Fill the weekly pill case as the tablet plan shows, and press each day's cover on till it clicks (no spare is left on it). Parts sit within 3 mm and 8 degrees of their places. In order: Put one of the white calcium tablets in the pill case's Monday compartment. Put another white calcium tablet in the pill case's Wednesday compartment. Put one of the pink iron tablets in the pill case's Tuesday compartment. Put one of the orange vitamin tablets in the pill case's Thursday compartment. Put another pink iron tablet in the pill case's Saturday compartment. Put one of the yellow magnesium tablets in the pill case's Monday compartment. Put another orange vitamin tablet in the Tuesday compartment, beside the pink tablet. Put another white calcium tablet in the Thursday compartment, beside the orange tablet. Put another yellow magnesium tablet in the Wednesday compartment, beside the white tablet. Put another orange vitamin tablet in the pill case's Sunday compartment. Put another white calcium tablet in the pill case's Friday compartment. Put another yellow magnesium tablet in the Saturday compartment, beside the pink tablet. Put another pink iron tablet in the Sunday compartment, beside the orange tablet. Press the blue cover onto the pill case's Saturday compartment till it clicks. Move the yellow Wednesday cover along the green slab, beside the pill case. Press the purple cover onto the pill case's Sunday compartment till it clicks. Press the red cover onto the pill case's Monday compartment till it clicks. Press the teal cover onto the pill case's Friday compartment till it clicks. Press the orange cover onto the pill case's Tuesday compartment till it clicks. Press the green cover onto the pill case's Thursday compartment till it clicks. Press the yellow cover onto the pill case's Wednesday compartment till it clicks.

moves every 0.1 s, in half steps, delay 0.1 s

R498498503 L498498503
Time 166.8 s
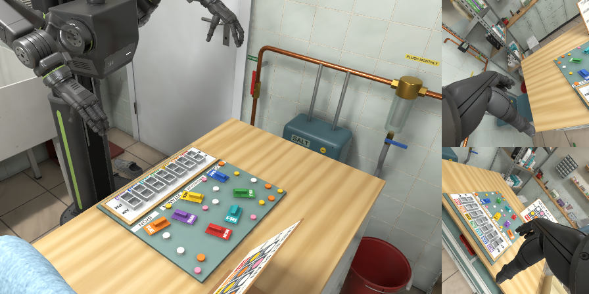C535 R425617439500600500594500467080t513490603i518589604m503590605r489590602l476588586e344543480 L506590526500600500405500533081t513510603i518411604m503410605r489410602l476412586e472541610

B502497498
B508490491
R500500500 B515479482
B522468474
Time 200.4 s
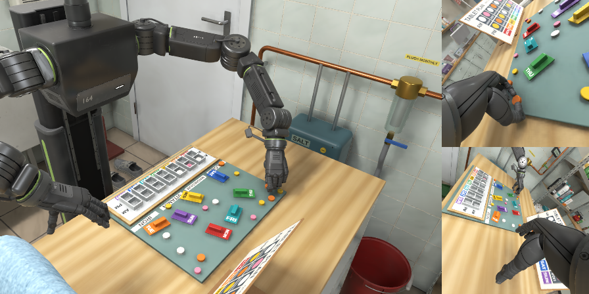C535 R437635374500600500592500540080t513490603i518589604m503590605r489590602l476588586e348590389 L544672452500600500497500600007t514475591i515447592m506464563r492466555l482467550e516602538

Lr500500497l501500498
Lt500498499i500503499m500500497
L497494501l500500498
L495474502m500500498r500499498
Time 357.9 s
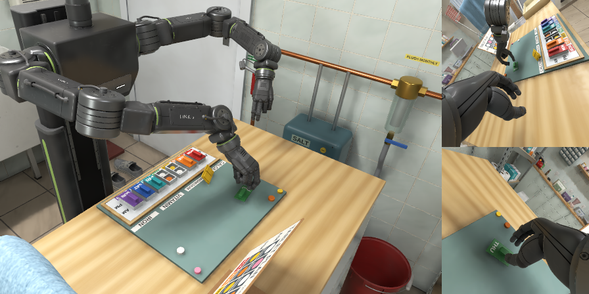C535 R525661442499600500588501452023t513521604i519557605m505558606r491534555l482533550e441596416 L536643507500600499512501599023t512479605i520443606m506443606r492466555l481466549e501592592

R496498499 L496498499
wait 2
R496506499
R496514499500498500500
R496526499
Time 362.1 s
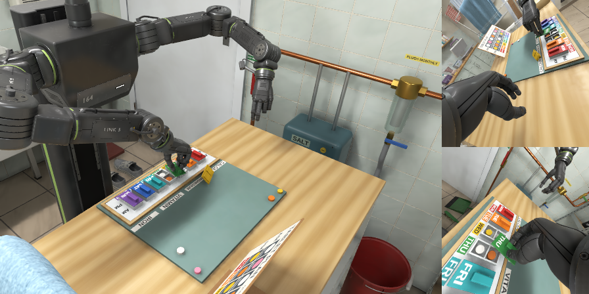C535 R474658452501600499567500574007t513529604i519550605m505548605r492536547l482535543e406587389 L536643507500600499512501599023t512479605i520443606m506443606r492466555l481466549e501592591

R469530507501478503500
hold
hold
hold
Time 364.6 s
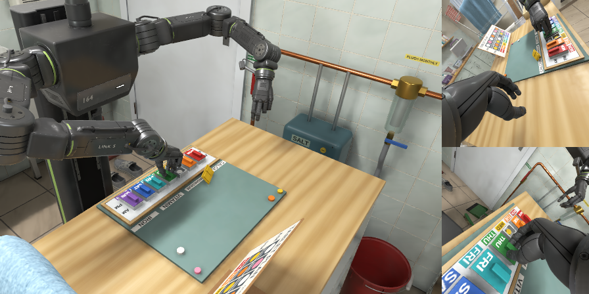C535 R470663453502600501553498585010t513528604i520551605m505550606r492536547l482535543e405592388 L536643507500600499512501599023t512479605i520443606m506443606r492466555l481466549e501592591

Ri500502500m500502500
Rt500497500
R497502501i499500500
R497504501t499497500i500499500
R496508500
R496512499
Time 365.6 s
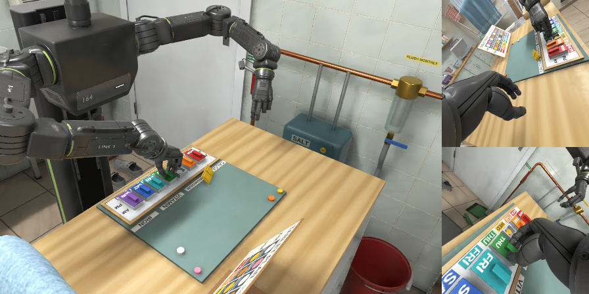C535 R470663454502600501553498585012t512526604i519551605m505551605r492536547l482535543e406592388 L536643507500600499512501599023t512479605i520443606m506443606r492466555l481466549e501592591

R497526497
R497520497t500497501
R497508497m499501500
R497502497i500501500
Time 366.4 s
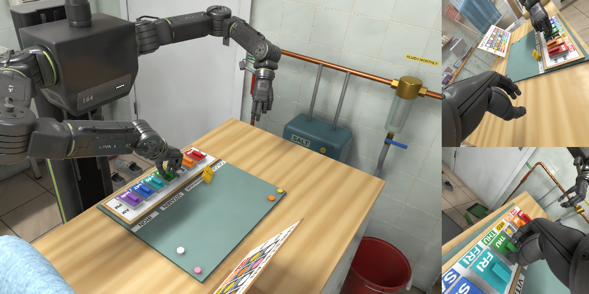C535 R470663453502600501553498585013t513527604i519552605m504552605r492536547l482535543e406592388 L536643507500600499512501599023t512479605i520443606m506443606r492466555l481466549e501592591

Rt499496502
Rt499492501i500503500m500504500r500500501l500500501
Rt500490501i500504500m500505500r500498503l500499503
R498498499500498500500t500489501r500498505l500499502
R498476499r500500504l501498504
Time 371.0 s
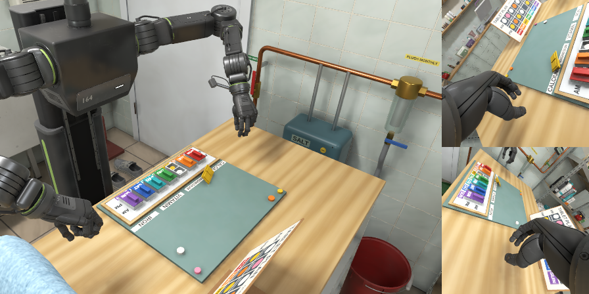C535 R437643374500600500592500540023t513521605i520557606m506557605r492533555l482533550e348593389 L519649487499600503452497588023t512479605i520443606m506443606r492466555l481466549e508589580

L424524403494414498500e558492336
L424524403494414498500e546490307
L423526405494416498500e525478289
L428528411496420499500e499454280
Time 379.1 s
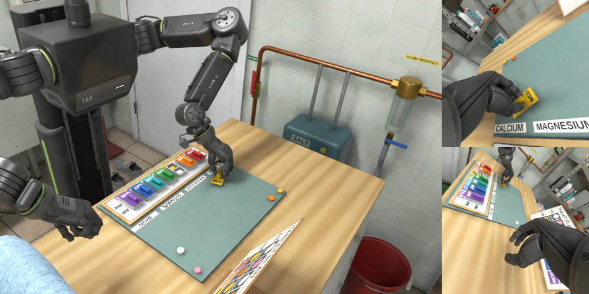C535 R437643374500600500592500540023t513521605i520557606m506557605r492533555l482533550e348593389 L508665459499600500403499523007t513470604i520451606m505451606r492466552l483467547e510576520

L474442507500548500500e499458545
L463460507500568500500r500500498l500500498e513488561
L456474508500578500500e524522576
L454486508500584500500e523528573
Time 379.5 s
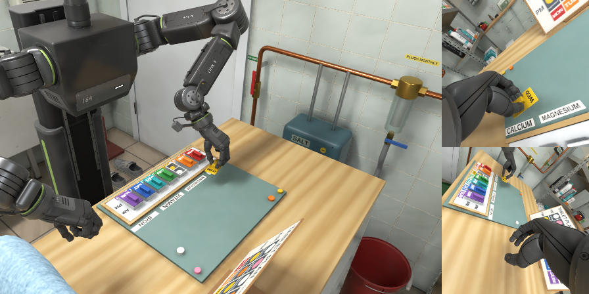C535 R437643374500600500592500540023t513521605i520557606m506557605r492533555l482533550e348593389 L503657459500600500415500552007t513471604i520451606m505451606r492467550l482467545e511572529

L453494510500586500500r500499498l500499499e520530570
L451496509498586499500e516528564
L450498508497586501500e510518556
L451498509497586501500e506516550
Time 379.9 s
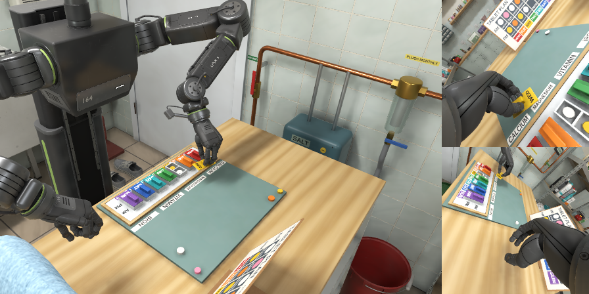C535 R437643374500600500592500540023t513521605i520557606m506557605r492533555l482533550e348593389 L495656460500600500448500586007t513471604i520451606m505451606r492466548l482466544e514576540

L451500509499588502500e502508537
L451500509499586502500e502510527
L452500507499586502500e503510519
L452500507499586502500e503514508
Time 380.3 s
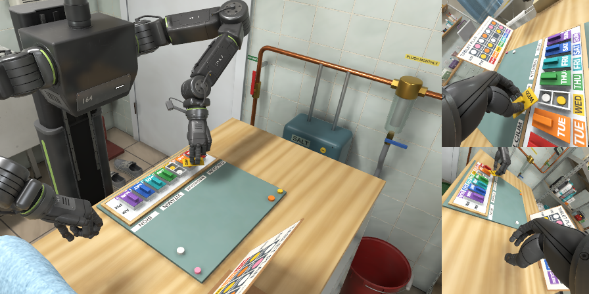C535 R437642374500600500592500540023t513521605i520557606m506557605r492533555l482533550e348593389 L487656461500600501495499600007t513471604i520451606m505451606r492466548l482466544e515578545

L452504507497586501500e504518501
L453508505497586501500e506532491
L455514506497584501500e507540488
L464524505499568502500
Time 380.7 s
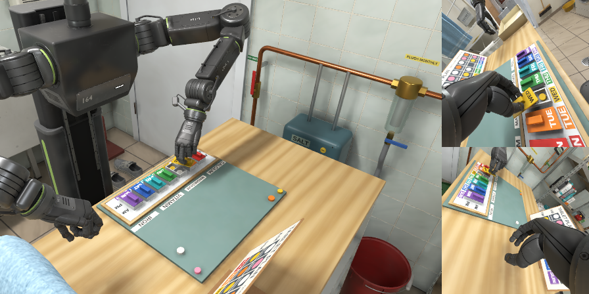C535 R437643374500600500592500540023t513521605i520557606m506557605r492533555l482533550e348593389 L480657462500600501541499591007t513471604i520451606m505451606r492466548l482466544e516582545

L473532504499548502500
L484526502
L492516503t501482493m499509495r500499499l500499499
hold
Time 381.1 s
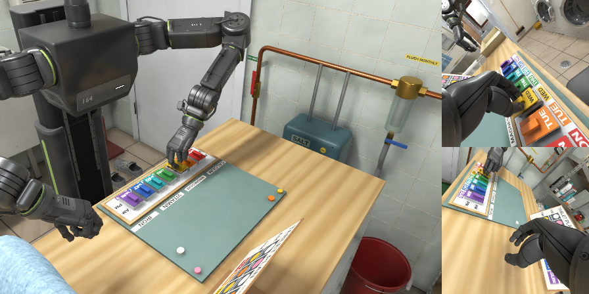C535 R437643374500600500592500540023t513521605i520557606m506557605r492533555l482533550e348593389 L476662462499600501559500581007t512471604i520451606m505451605r492466548l482466543e516587542

L499502504498502499500
hold
hold
L499498504500500500500
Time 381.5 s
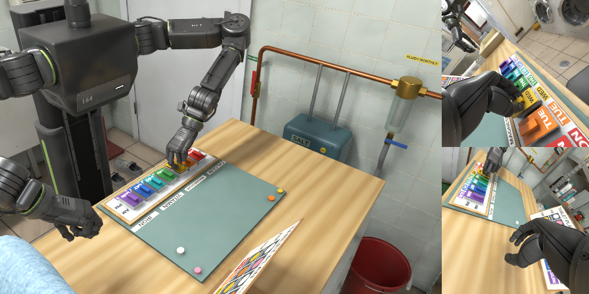C535 R437643374500600500592500540023t513521605i520557606m506557605r492533555l482533550e348593389 L476662462500600500560500580007t512471604i520451605m504451605r492465547l482465543e516587542

hold
hold
L499500502
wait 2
L499502504501500503500
L497504503500498504500
L497508503
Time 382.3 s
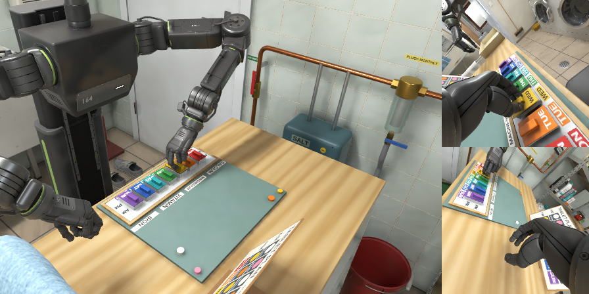C535 R437643374500600500592500540023t513521605i520557606m506557605r492533555l482533550e348593389 L476662462499600501560500580007t512471604i520451605m504451605r492465547l482465543e516588542

L497510501
hold
hold
hold
hold
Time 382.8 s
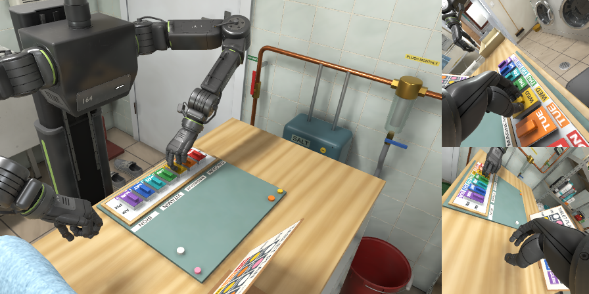C535 R437643374500600500592500540023t513521605i520557606m506557605r492533555l482533550e348593389 L476663462498600501559501581007t512471604i520452605m504451605r492465547l482465543e516589542

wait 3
Lt500491497i499505498m500504498
Lt499500500i500501500m500501500
Lt500501500i500499500m500499500
Lt500501500i500498500m500498500
Lt500502500i500497500m500498500
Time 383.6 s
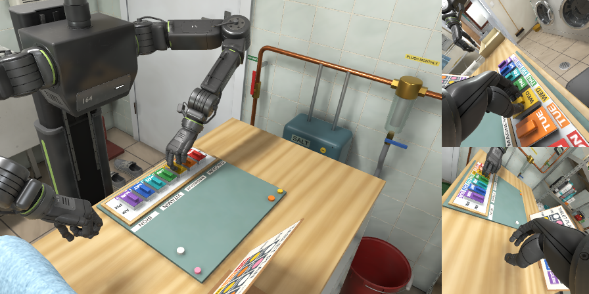C535 R437643374500600500592500540023t513521605i520557606m506557605r492533555l482533550e348593389 L475663462498600501559501581010t512472604i520450605m504450605r492465547l482465543e516589542

L500504504t500503500i500497500m500497500
hold
Li500498500
L499506502t500504500i500498500m500498500
L499508502
L499514502t500504501i500497501
L501518503t501504501m501498501r500501508l501502507
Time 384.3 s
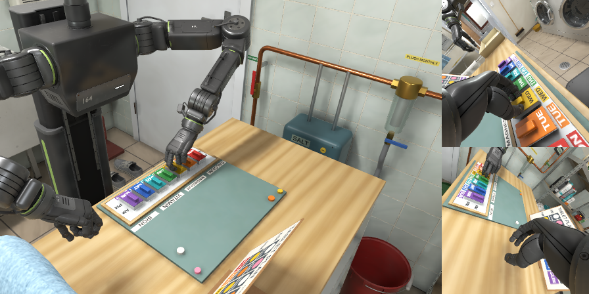C535 R437642374500600500592500540023t513521605i520557606m506557605r492533555l482533550e348593389 L475664462498600501559501581013t512474603i519449605m504447604r492465547l482465543e516589542

L501522503t502496500i500501500m501501500
L501526503t502489497i500504498m500505498r500500504l500501503
L500528504t503485495i499506498m500507497r500500498l500500498
hold
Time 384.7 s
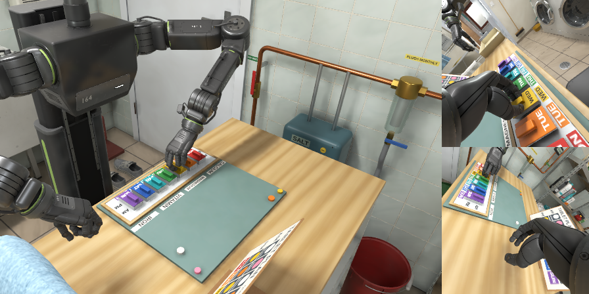C535 R437642375500600500592500540023t513521605i520557606m506557605r492533555l482533550e348593389 L476664462498600501559501581010t512472603i519450604m505450603r492466553l482467547e516589542

L499518502t502486496
L499506502m500504499r500500498l501499498
L499500502r499500498
Li500505499r499500498
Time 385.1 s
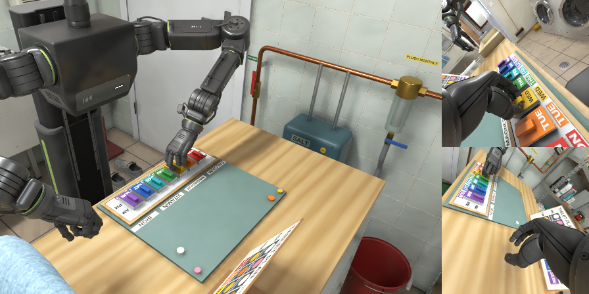C535 R437643374500600500592500540023t513521605i520557606m506557605r492533555l482533550e348593389 L476664462498600501559500581008t512471603i519451604m505450604r492466550l483466545e516589542

Lt502489497i500504499r500499498l500500499
Lt501493498i500503499m500502499
Lt500496499i500501500m500501500l500499499
Lt500498500m499500500r499499499
Lt500499500i500501500
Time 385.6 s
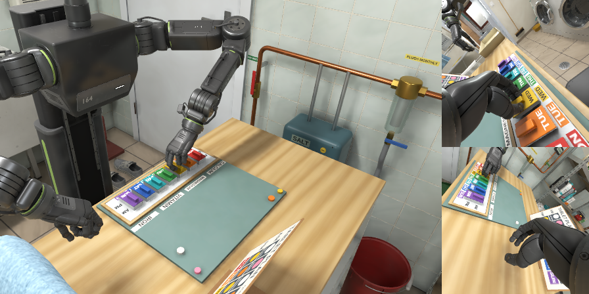C535 R437642374500600500592500540023t513521605i520557606m506557605r492533555l482533550e348593389 L476664462498600501559501581009t512472603i520450605m505450604r491465548l482465543e516589542

Lt500499500i500501500m500501500r500500501l500501500
L499498502500498500500t500500499i500500499m501500500r501501501e500490496
L499474502t500501500i500499500m501499500
L501444503t500502500i500498500m500498500
L502406505t500502500i500497500m500497500
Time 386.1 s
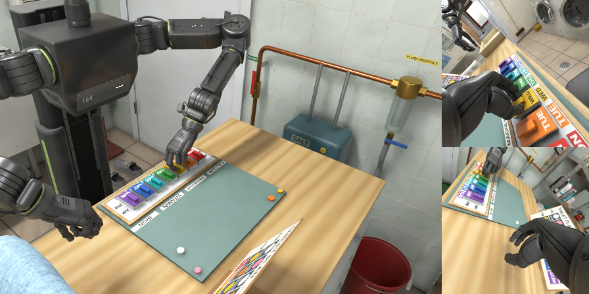C535 R437643374500600500592500540023t513521605i520557606m506557605r492533555l482533550e348593389 L476661462498600501558501581012t512473603i520449604m506449604r492466549l482466543e516586543

L508386512500498500500t500503500i500496500m500496500r500500501l500500501
L537398532500490500500t500503501i500496501m500496501r500501502l500500503e490464569
L570426556500482500500t501503501i500497501r499501505l500501504e486482596
L597460575500476500500i500498501e482502616
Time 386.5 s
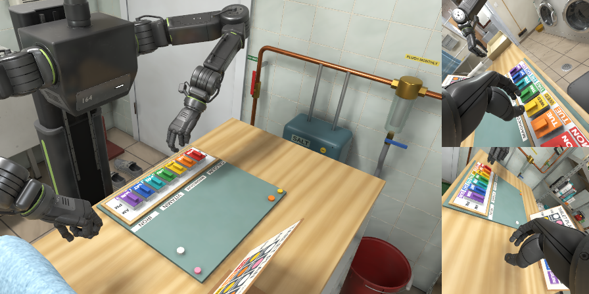C535 R437643374500600500592500540023t513521605i520557606m506557605r492533555l482533550e348593389 L481644466498600500555501584020t512477604i520445605m506444605r492467551l482467546e515580553

L610482586500474500500t500502500m500499500e477518618
L616496589501472498500t500501500i500499500r500500502l500500501
L617500589501472498500l501500501
L619502590501470498500l501500501
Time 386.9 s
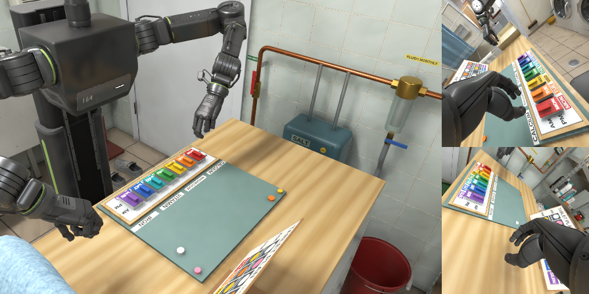C535 R437642374500600500592500540023t513521605i520557606m506557605r492533555l482533550e348593389 L499642479498600500541501591022t513478604i520443605m506443605r492467555l482467548e511584572

L619502592501470498500r500499501l500500502
L619502592501470498500
L617502589503470499500e466516560
L614502586503472497500e471510547
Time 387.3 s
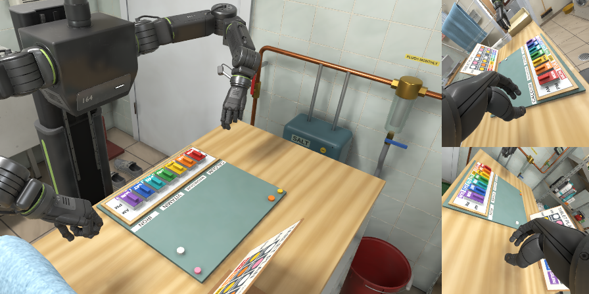C535 R437642374500600500592500540023t513521605i520557606m506557605r492533555l482533550e348593389 L518642494498600499526501597022t513478604i520443605m506443605r492466556l482467550e505589586

L606500580503474497500
L588500567501478496500
L567500552501484498500
L541502533501490498500
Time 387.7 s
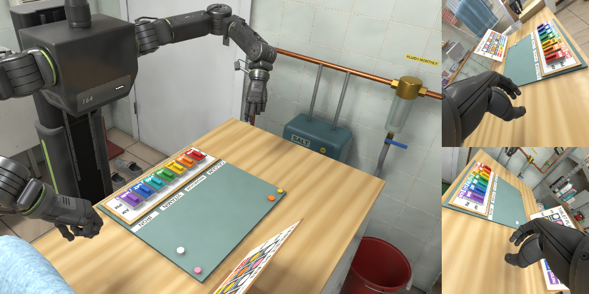C535 R437642374500600500592500540023t513521605i520557606m506557605r492533555l482533550e348594389 L533642505499600500513500599022t513478604i520443605m506443605r492466556l482467550e501591591

hold
L506500507
hold
hold
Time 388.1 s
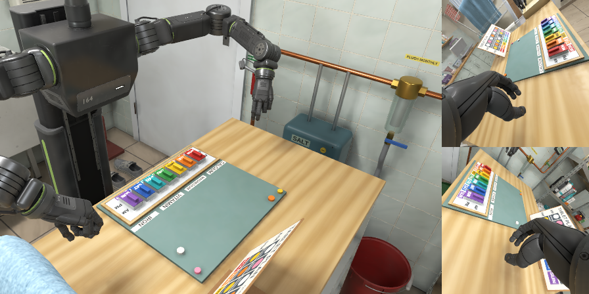C535 R437643374500600500592500540023t513521605i520557606m506557605r492533555l482533550e348594389 L536642507500600500511500599022t513478604i520443605m506443605r492466556l482467550e501591591

hold
hold
hold
hold
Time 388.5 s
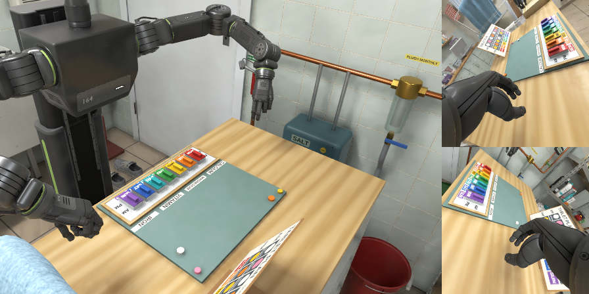C535 R437642374500600500592500540023t513521605i520557606m506557605r492533555l482533550e348594389 L536642507500600500511500599022t513478604i520443605m506443605r492466556l482467550e501591591

L498500499
hold
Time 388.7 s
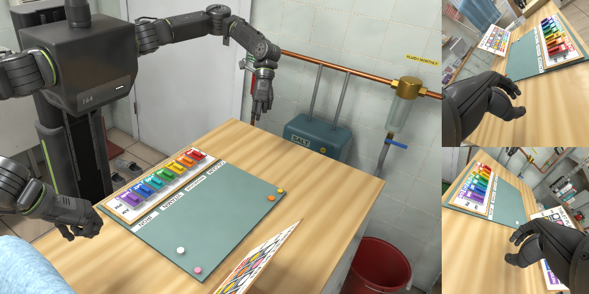C535 R437642374500600500592500540023t513521605i520557606m506557605r492533555l482533550e348594389 L536642507500600500511500599022t513478604i520443605m506443605r492466556l482467550e501591591

hold
L497498501
L497498501
hold
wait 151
done
